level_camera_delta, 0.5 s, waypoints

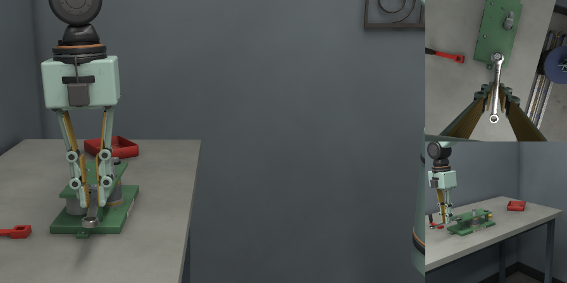R -217 328 914, 3 100 0, 100 -3 8, 18. Base. Camera 440, 0 25 97, 100 0 0

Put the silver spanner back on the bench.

R485499498499512503490 B500500500
